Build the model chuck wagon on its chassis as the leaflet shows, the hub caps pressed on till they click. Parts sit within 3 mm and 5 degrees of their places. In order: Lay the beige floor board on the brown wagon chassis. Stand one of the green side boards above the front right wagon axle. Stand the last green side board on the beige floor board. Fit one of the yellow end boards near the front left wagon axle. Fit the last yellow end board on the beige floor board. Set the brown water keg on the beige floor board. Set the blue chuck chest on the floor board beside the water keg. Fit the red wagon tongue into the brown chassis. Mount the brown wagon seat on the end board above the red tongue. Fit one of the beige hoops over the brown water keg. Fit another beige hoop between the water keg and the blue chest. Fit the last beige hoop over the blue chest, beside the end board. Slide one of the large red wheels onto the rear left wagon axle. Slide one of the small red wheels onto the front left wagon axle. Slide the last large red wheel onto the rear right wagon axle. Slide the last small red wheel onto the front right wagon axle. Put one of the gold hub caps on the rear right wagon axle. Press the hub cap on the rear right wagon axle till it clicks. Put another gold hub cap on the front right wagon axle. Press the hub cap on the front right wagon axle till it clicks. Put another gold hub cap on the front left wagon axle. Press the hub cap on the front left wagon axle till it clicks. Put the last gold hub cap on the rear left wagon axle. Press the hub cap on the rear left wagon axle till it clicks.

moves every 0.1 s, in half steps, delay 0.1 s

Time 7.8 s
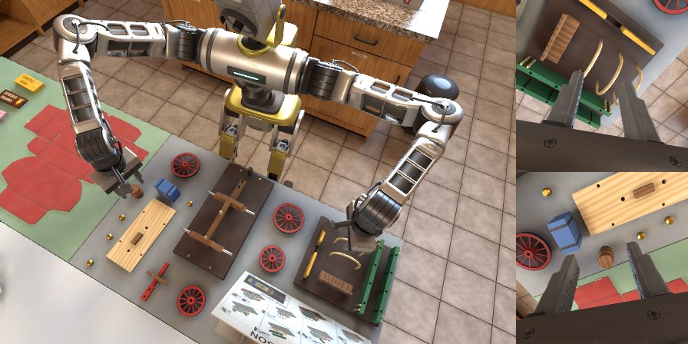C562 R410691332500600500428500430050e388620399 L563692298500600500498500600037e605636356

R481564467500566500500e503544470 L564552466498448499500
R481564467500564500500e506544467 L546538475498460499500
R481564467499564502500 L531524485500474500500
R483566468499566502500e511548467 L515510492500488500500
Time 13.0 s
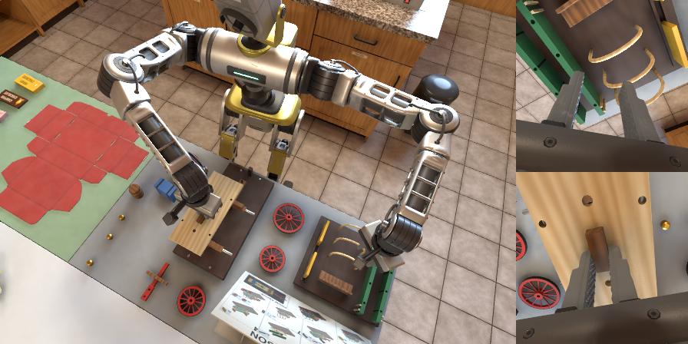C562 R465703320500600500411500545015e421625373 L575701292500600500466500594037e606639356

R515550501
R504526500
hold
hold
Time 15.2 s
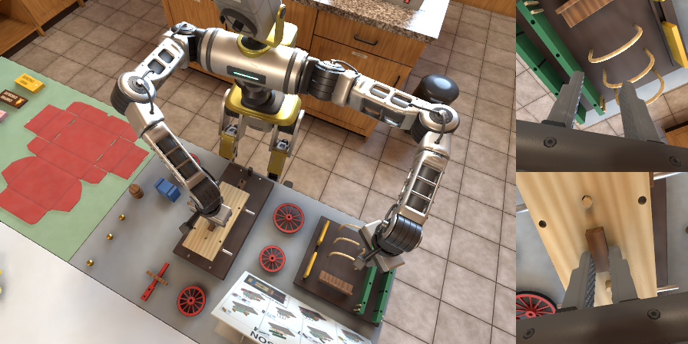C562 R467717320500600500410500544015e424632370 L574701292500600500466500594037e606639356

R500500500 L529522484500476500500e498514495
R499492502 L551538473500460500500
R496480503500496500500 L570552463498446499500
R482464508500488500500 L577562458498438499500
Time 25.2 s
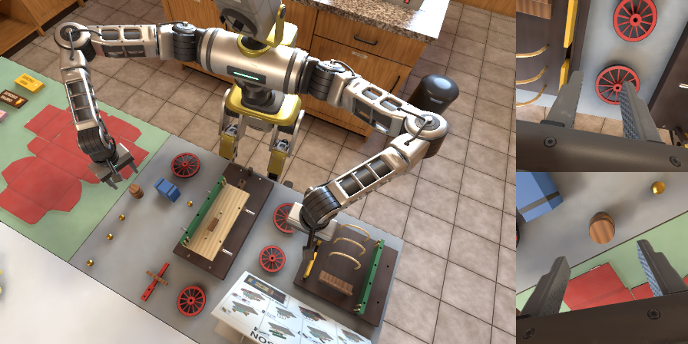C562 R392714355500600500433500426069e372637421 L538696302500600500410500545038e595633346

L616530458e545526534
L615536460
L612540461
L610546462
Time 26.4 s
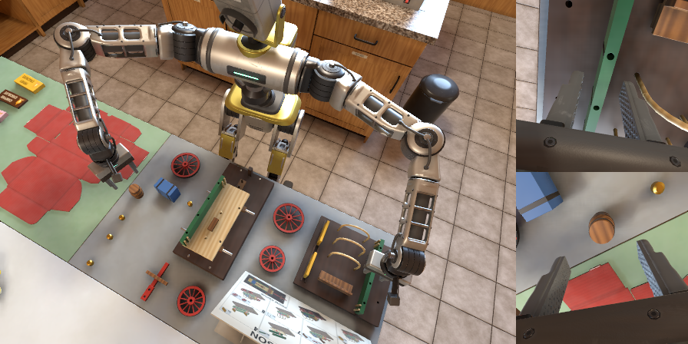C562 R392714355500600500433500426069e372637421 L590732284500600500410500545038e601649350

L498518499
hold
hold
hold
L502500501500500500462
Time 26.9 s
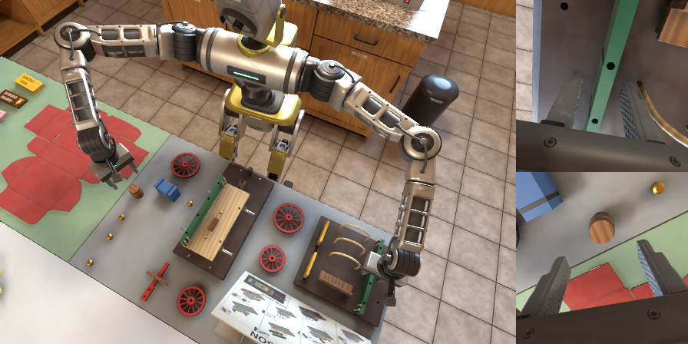C562 R392714355500600500433500426069e372637421 L589735284500600500411500545038e600650349

hold
L500500500
hold
L500496500
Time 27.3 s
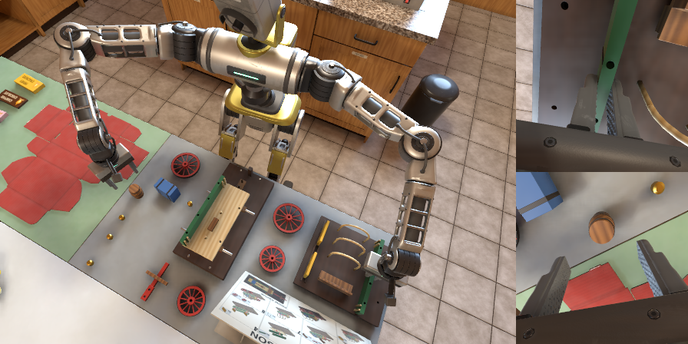C562 R392714355500600500433500426069e372637421 L590735284500600500411500545011e600650349

L500490500
L497472501
L495450502
L486426504
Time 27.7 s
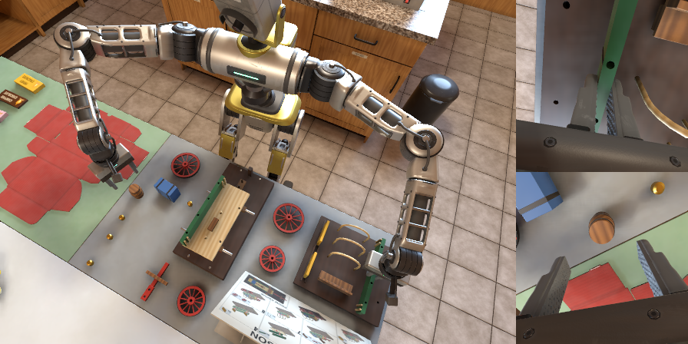C562 R392714355500600500433500426069e372637421 L589729284500600500411500545011e602648351

L477406508
L461400513
L445404518
L429412521
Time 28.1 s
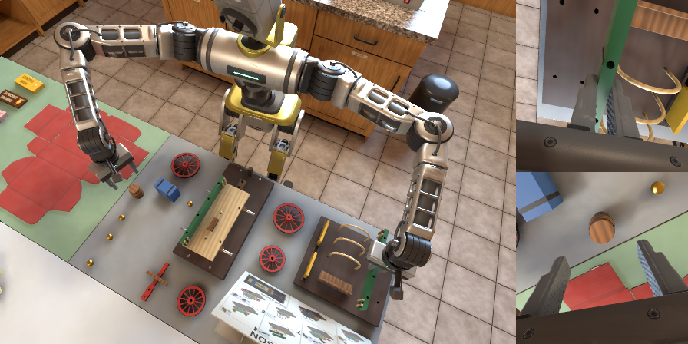C562 R392714355500600500433500426069e372637421 L581708287500600499410501545011e605643355

L419422527
L409434530e487472491
L401444531e476468480
L396454532
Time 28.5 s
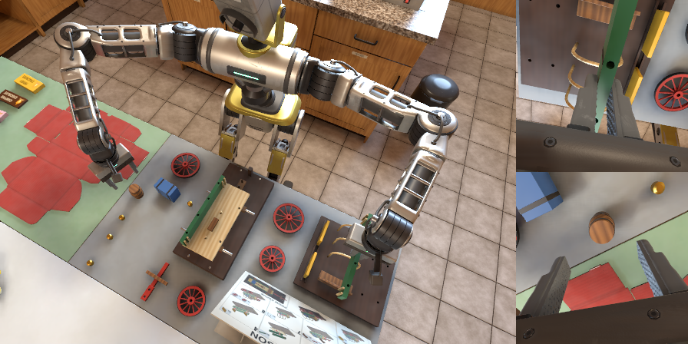C562 R392714355500600500433500426069e372637421 L561692293501600499410501545011e602637353

L393464533
L392472535
L390478536
L388486535e442472464
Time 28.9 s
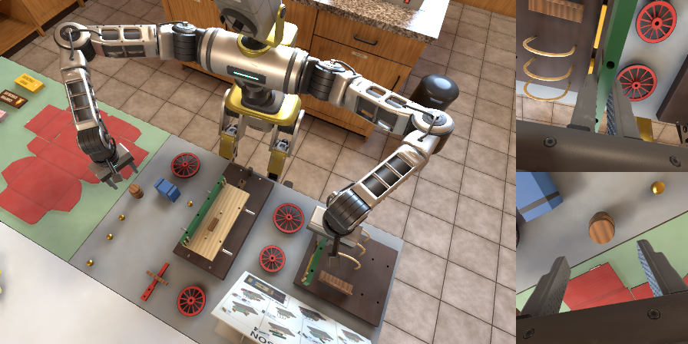C562 R392714355500600500433500426069e372637421 L537686301501600499410501544011e593632346

L387494537e437470466
L389498537
L390506536
L388516535
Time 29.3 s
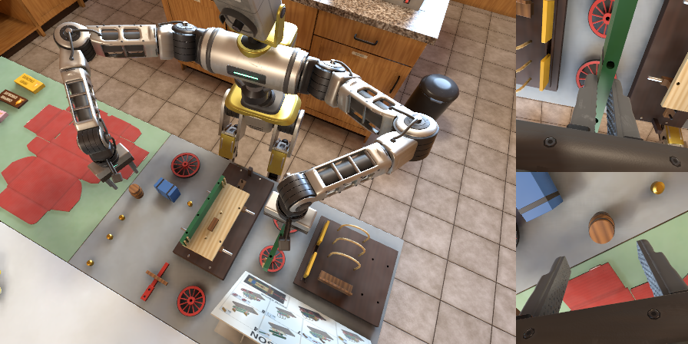C562 R392714355500600500433500426069e372637421 L512685309500600500410501545011e578627338

L391524534
L396534532e410498476
L404548530
L419562527
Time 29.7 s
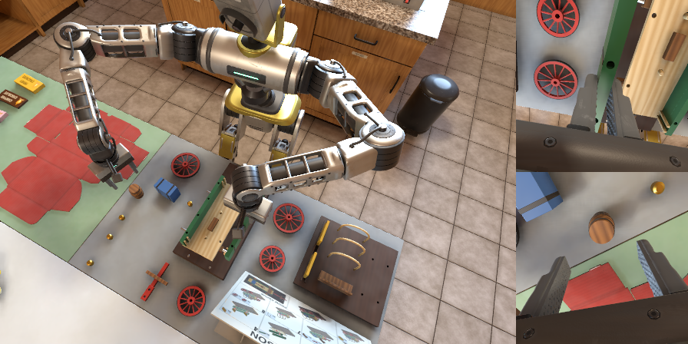C562 R392714355500600500433500426069e372637421 L489693316500600500410500544011e558627332

L440568518
L465560510
L484542505
L495522502
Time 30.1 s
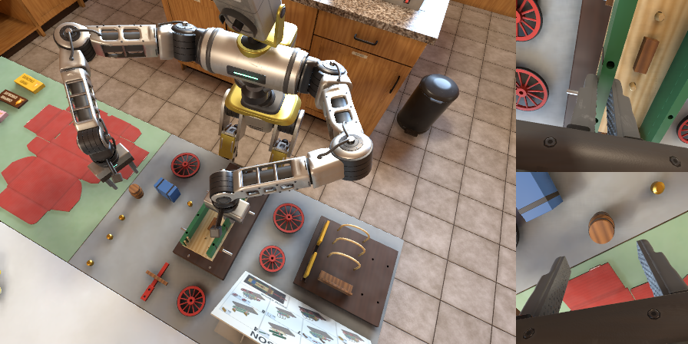C562 R392714355500600500433500426069e372637421 L479706319500600500410500545011e548633329

hold
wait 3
L501500498
L501504498
L501508498
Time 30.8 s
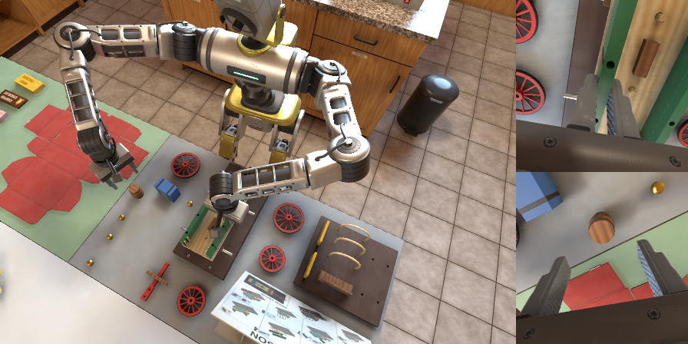C562 R392714355500600500433500426069e372637421 L479707318500600500411500545011e548634329

L500508500
L500508500
L500510500
L500510500
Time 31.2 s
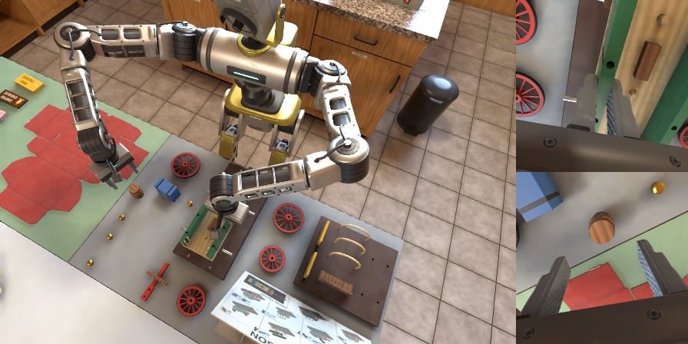C562 R392714355500600500433500426069e372637421 L479709318500600500410500545011e548635329

L500510500
L500510500
hold
hold
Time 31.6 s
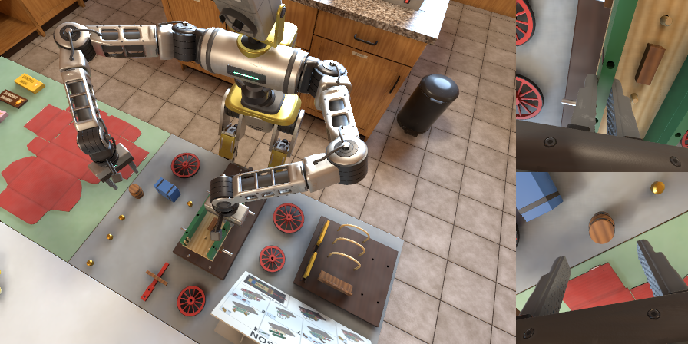C562 R392714355500600500433500426069e372637421 L479711318500600500411500545011e548636329

L500500500500500500513
hold
hold
hold
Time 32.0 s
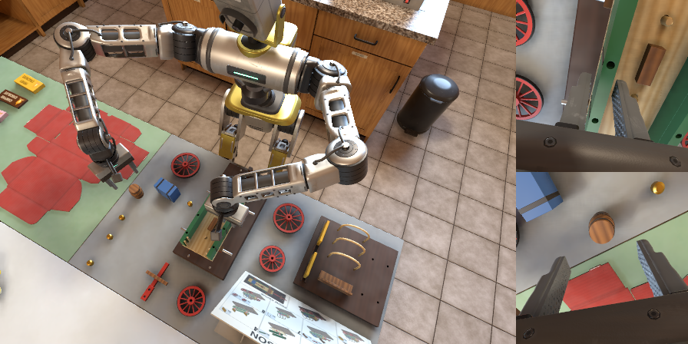C562 R392714355500600500433500426069e372637421 L479711318500600500411500545024e548636329

hold
L500492500
L502480501
L516468500
L537462499
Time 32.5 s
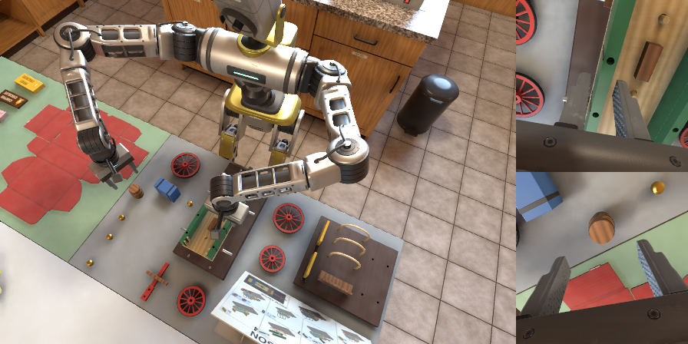C562 R392714355500600500433500426069e372637421 L481707318500600500411500545024e550634329

L569472499
L597486498
L616502497e606498523
L622514498501500498516e610504532
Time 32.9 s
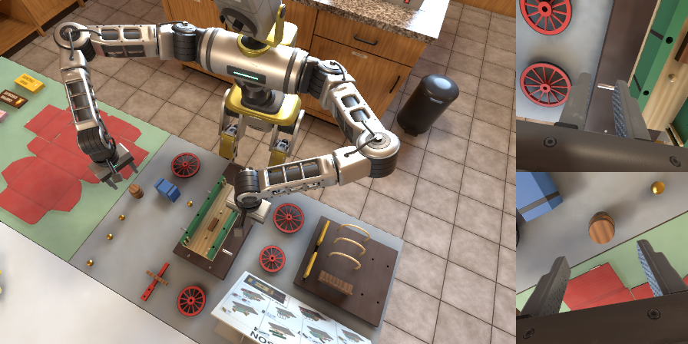C562 R392714355500600500433500426069e372637421 L500704318500600499410500545024e569632333

L622522498e606514539
L623526496
L622530498
L620534497
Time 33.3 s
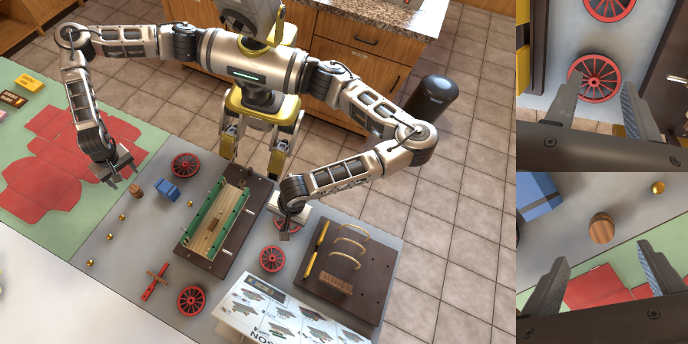C562 R392714355500600500433500426069e372637421 L527709318500600500411500545040e593637344

L617540498
L610546498
L588554498500500500500
L564560496
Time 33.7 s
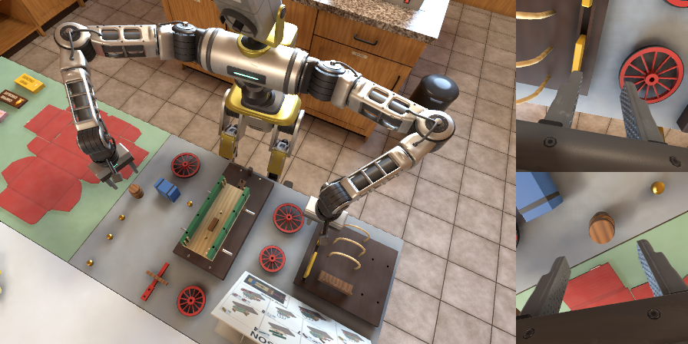C562 R392714355500600500433500426069e372637421 L551719318500600500411500545040e608645358

L535560498
L513554500
L503538499
L501524498
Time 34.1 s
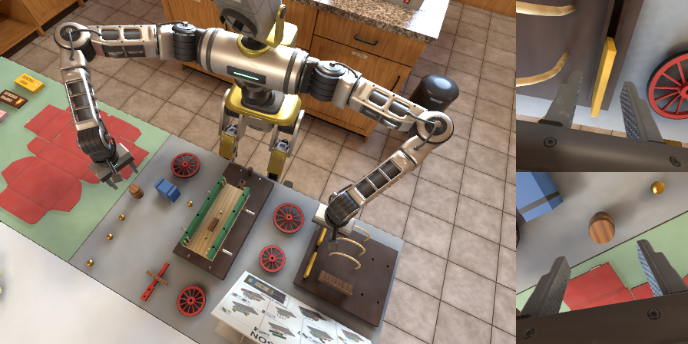C562 R392714355500600500433500426069e372637421 L556731317500600500411500545040e608648358

L500512500
hold
hold
hold
L498498499500500500460
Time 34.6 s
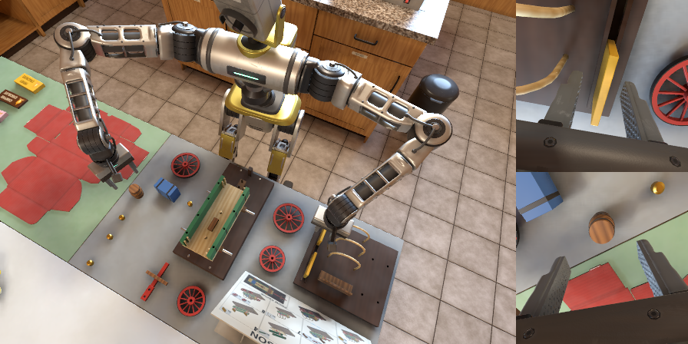C562 R392714355500600500433500426069e372637421 L556733317500600500411500545040e608648358

hold
L500500500
hold
L500496500
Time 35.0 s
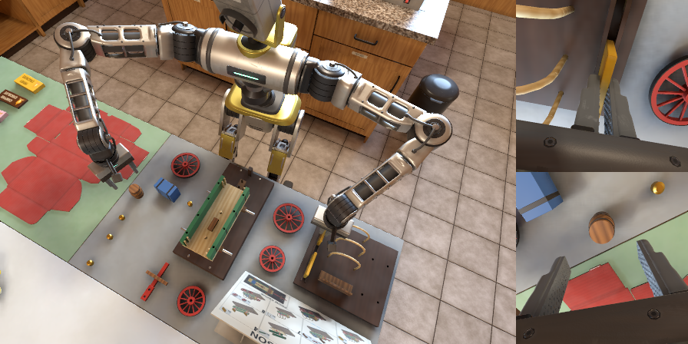C562 R392714355500600500433500426069e372637421 L556732317500600500411500545007e608648358

L500490500
L495474502500506500500
L485454506499516502500
L468436512499530502500
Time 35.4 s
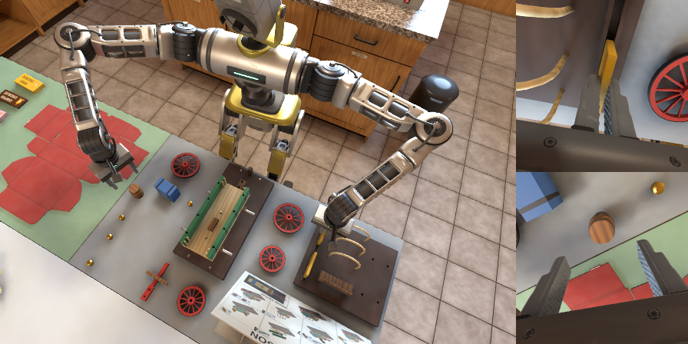C562 R392714355500600500433500426069e372637421 L555728318500600500412500548007e609647359

L448424520497544501500
L428422527496552503500
L417426532497554505500
L409432537497556505500
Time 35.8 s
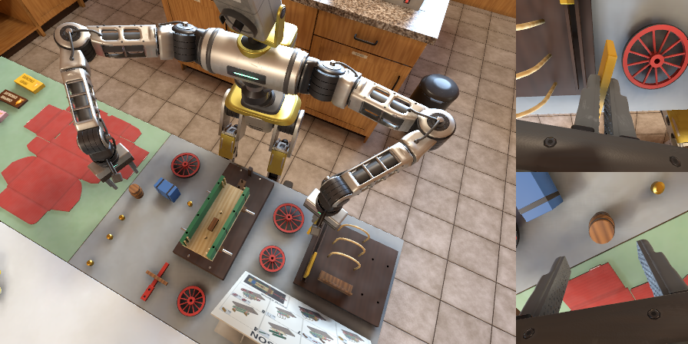C562 R392714355500600500433500426069e372637421 L542712322498600497433500574007e606643355

L404438539498556504500e451458453
L401444540498556504500e436452450
L400448541499556506500
L399452543501556507500
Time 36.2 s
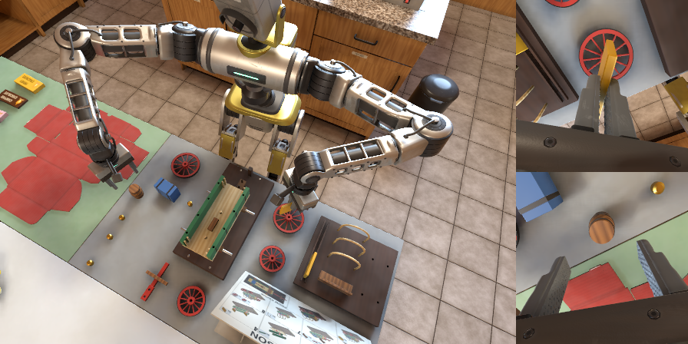C562 R392714355500600500433500426069e372637421 L521698331494600497471501596007e593634345

L397458544502556505500
L394468545502556505500
L392478544501556507500e401476464
L404494539501552507500e408486473
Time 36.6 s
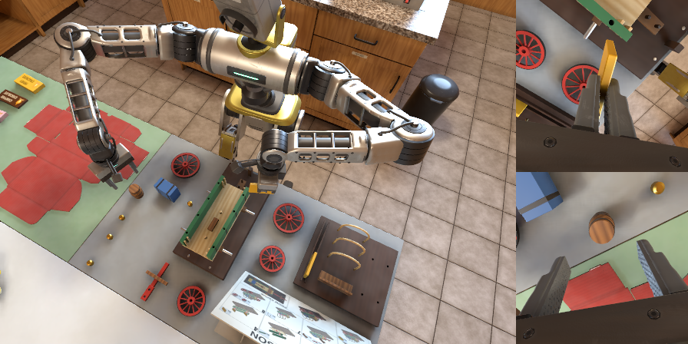C562 R392714355500600500433500426069e372637421 L497690341490599502514500599007e572627335

L423516533502544505500e423502479
L449528522503532504500
L474526511501518503500
L491518504499508502500
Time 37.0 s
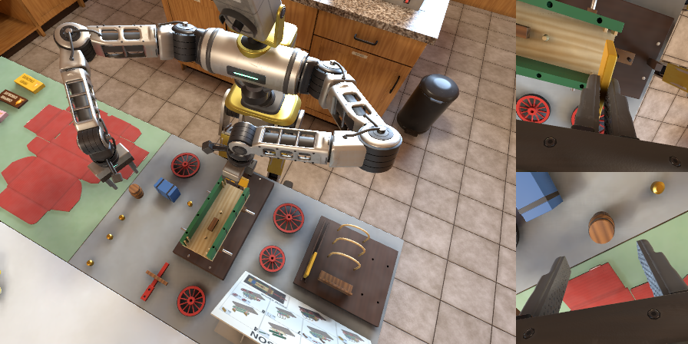C562 R392714355500600500433500426069e372637421 L482693347488599506543500590007e559629331

hold
L500502500
hold
hold
hold
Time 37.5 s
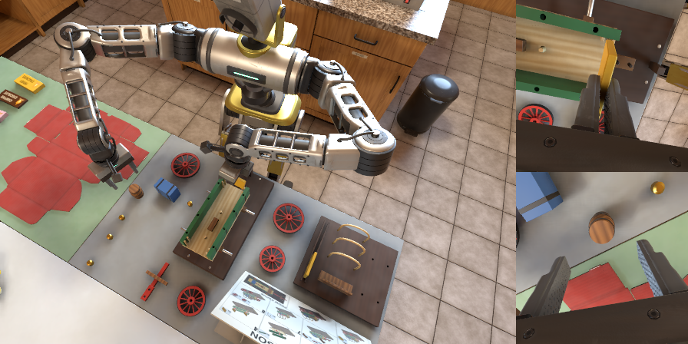C562 R392714355500600500433500426069e372637421 L482695347487599506545500589007e559629331

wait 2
L501502498
L499506497
L498510499
L499510502
L502510501
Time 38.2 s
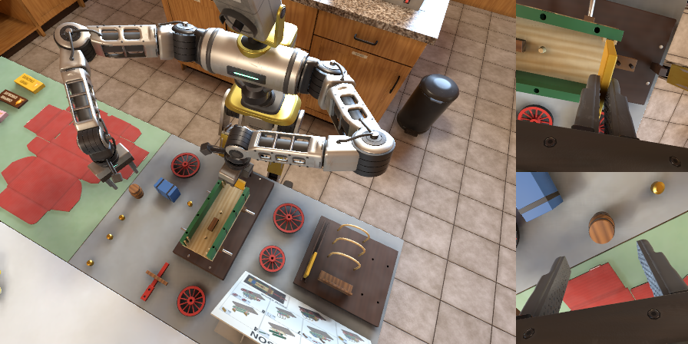C562 R392714355500600500433500426069e372637421 L482697347487599506545500589007e559630331

L503510499
L504510497
L503510499
L500510500499500497500
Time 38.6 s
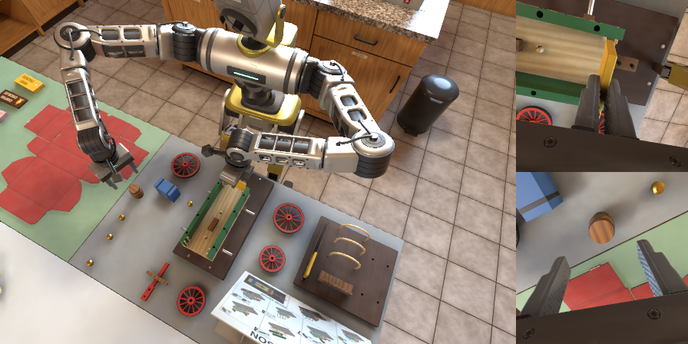C562 R392714355500600500433500426069e372637421 L482699347487599506545500589007e559632331

L497508501497500494500
L497508501496500491500
L497510501496500491500
L497510501495500493500
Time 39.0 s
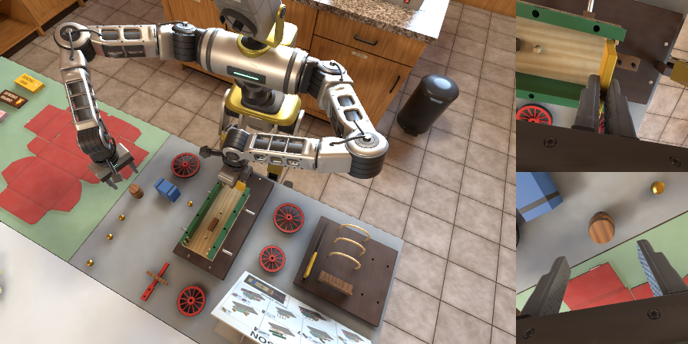C562 R392714355500600500433500426069e372637421 L482701347493600503545500589007e554631330

L497510501495500493500
L497510501497500494500
L497510501497500494500
L499510502498500495500
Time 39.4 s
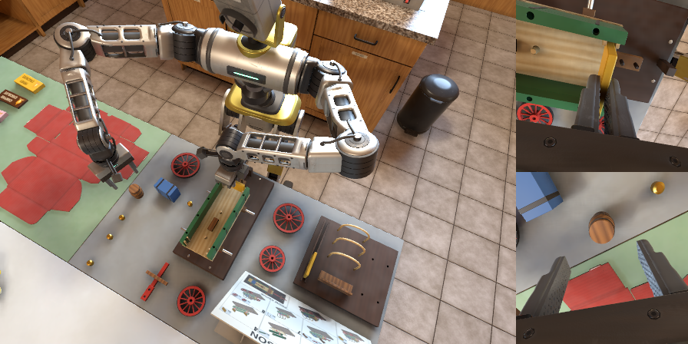C562 R392714355500600500433500426069e372637421 L481703347498600500545500589007e550631330

L499510502
L500510500
L500510500
L500510500
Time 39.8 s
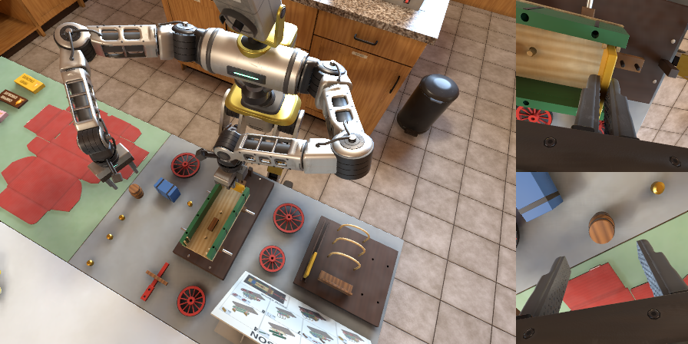C562 R392714355500600500433500426069e372637421 L481705347500600500545500589007e549632330

L500510500
L500510500
L500510500
L500510500
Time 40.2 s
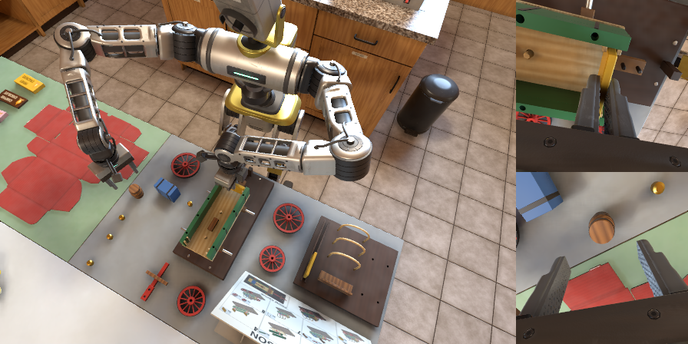C562 R392714355500600500433500426069e372637421 L481708347500600500545500589007e548633330

L500510500
L500508500
hold
hold
L500500500
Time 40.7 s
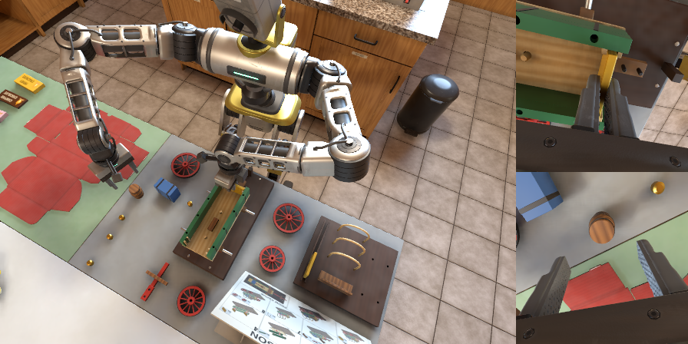C562 R392714355500600500433500426069e372637421 L481709347500600500545500589007e548634329

hold
hold
hold
L500500500500500500513
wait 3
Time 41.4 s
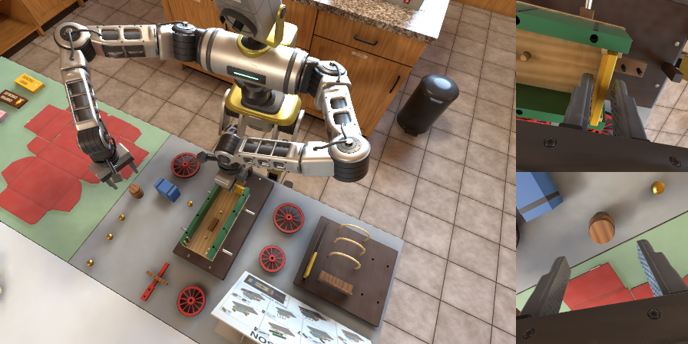C562 R392714355500600500433500426069e372637421 L481709347500600500545500589020e548634329

hold
L500492500
L503482499500498500500
L509466491500492500500
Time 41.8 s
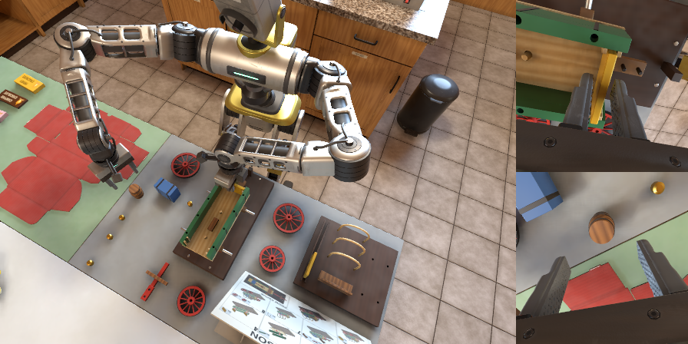C562 R392714355500600500433500426069e372637421 L481707347500600500544500590020e549633330

L521452482500482500500
L542452461500466500500
L565462440500452500520
L581480426500444500500
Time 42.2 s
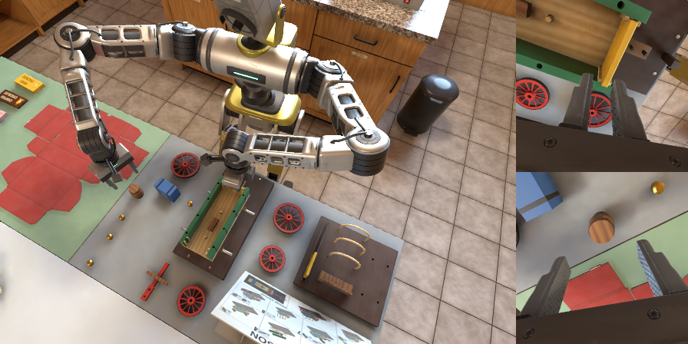C562 R392714355500600500433500426069e372637421 L490697339499600500521500598025e561629332

L587500420501442498500e589504521
L589512416501440498500
L589520416501440498500
L590528419498442499500
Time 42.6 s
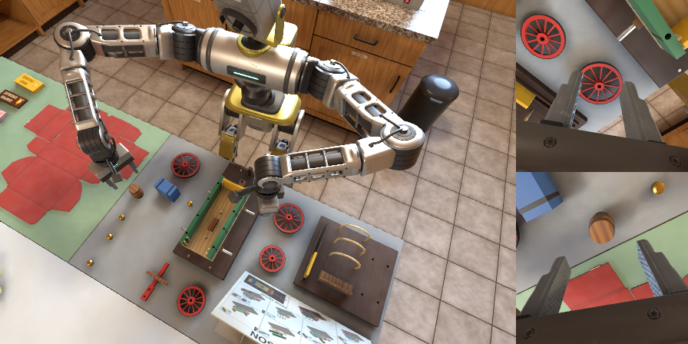C562 R392714355500600500433500426069e372637421 L510699321499600501475499597040e579632337

L589534421498442499500
L586538421501442498500
L583544422501442498500e526522512
L579556427498442499500e517522507
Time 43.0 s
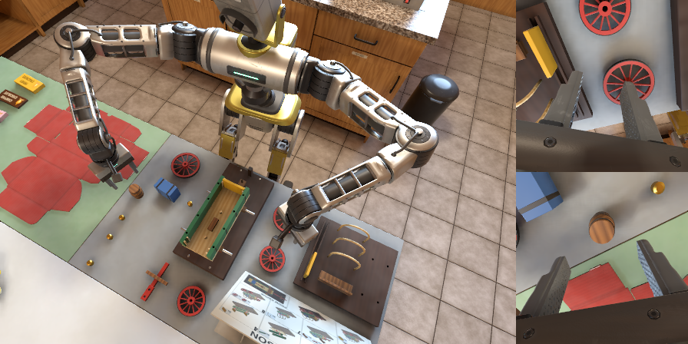C562 R392714355500600500433500426069e372637421 L529708304500600501436499576040e589638341

L570564433498444499500e510524503
L554572452498452499500e498528495
L533574468498464499500e491528491
L516568484497480501500e488524489
